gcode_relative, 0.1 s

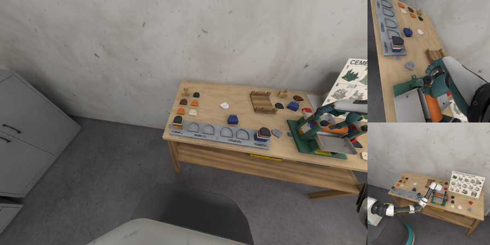R 523 -509 156, 0 0 -100, 70 72 0, 36, tips 15 21 124, 23 72 125, 6 72 125, -10 40 66, -21 39 59. Base. Camera 107 9 578, 59 13 -80, 19 -98 -2

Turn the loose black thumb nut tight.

G91 G1 X-0.2 Y0.0 Z-0.4 A0.0 B0.0 C0.0 S33.1
M100 (thumb) -0.1 6.3 0.0
M100 (index) 0.0 -5.2 0.0
M100 (middle) 0.0 -5.6 0.0
